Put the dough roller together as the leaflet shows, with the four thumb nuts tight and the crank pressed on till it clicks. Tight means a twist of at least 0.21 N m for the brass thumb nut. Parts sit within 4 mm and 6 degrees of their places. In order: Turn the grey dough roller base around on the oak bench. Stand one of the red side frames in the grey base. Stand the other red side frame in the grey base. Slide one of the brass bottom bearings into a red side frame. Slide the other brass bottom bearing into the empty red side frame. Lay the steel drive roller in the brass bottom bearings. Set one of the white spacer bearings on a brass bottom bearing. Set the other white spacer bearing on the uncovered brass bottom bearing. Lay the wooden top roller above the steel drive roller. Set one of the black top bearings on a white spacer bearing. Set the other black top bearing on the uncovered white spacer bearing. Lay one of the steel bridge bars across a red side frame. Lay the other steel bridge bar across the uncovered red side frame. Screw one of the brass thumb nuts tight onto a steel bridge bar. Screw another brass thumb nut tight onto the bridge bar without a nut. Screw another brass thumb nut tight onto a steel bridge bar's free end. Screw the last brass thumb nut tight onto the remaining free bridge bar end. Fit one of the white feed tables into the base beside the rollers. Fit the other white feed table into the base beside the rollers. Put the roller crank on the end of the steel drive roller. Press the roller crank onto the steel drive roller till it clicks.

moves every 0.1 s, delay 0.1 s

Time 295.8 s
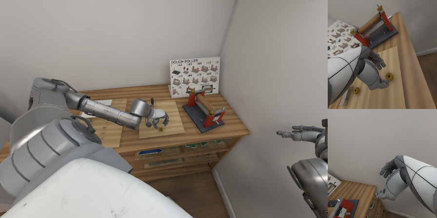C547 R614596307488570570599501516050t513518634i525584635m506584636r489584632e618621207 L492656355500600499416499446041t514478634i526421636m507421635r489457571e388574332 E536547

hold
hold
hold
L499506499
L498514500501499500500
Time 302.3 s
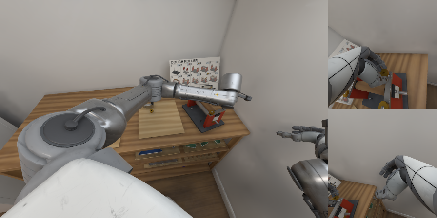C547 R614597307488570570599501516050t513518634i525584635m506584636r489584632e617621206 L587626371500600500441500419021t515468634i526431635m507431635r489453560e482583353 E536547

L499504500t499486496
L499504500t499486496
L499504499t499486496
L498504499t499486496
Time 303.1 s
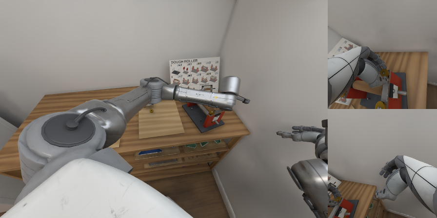C547 R614597307488570570599501516050t513518634i525584635m506584636r489584632e617621206 L587630371500600500441500419021t515469634i526431635m507431635r489453560e482586352 E536547

Lt499486496
Lt499486496
Lt499486496
Lt499493498i499504499m500502499
L499501499t500499500i500499500m500501500
Lt500501500m500499500
L499500499499500501500i500499500
L494500503t500501500i500499500m500499500
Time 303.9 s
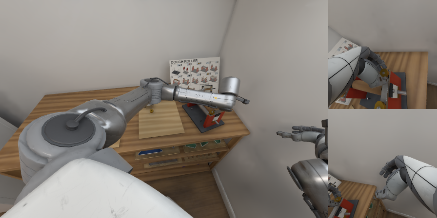C547 R614597307488570570599501516050t513518634i525584635m506584636r489584632e617621206 L587630371500600500441500419025t515470634i526429636m507430635r489453560e482586352 E536547

L485502510i500499500m500499500
L479503508t499504500i500495500m500495500
L481501498t499507500i499492499m500492500r500502505
L499499484r500503507e503501499
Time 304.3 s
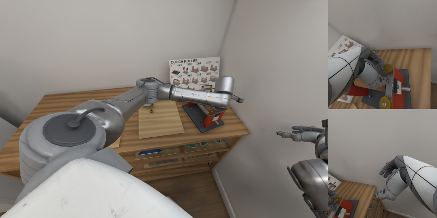C547 R613597306488570570599501516050t513518634i525584635m506584636r489584632e617621206 L581631373500600499441499419030t515473634i526426636m507426635r489453561e477586353 E536547

L524499472i500497500r500503507e528500492
L537499478r500501506
L535499498i501507500
L513498517i500502500m501504499
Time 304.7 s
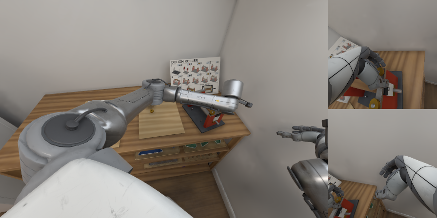C547 R613597306488571570599501516050t513518634i525584635m506584636r489584632e617621206 L591632367499600499441499419041t514478634i526421636m507420635r489457570e487586350 E536547

L480498532r500500501
L462498523
L463499501e469501509
L487500477500501500500
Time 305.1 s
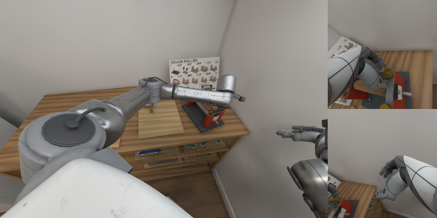C547 R613596307488570570599501516050t513518634i525584635m506584636r489584632e617621206 L583631375500600499441499419041t514479634i526421636m507421635r489457571e480586353 E536547

L519499466
L537499475
L537498497
L514497517
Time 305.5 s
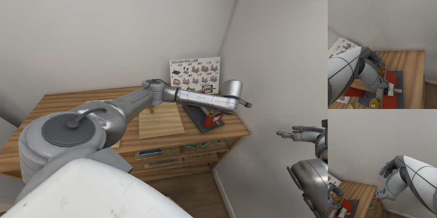C547 R614597306488571570599501516050t513518634i525584635m506584636r489584632e617621206 L590632366499600499441499420042t514478634i526420636m507419635r489457571e483587351 E536547

L480498532e483494509
L461499523
L463498501
L488499477
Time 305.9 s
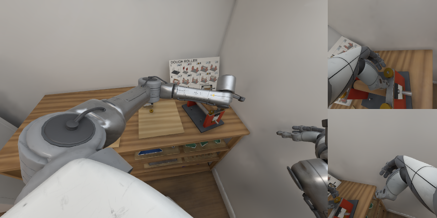C547 R613596307488570570599501516050t513518634i525584635m506584636r489584632e617621207 L583631375499600499441499420041t514479634i526421636m507421635r489457571e480585353 E536547

L520499465
L538499475
L536499497e536493491
L511499519e512491500
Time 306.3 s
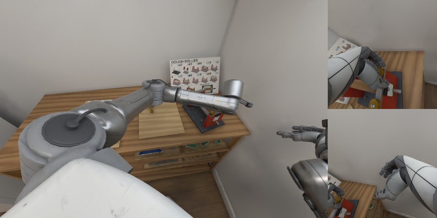C547 R614596307488571570599501516050t513518634i525584635m506584636r489584632e617621206 L590631366499600499440499420042t514478634i526420636m507420635r489457571e484587351 E536547

L479498533e483494509
L461499523e467500511
L463499501e469503508
L489499477
